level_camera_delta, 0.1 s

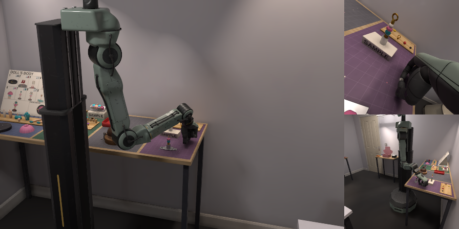R 101 833 1805, 0 100 -1, 36 0 93, 0, tips 23 42 128, 25 68 130, 8 53 79, -13 49 71. Base. Camera 1637, 1 35 94, 100 -2 0

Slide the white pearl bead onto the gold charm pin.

R495469496t500502499i500499499m500500498r500501498
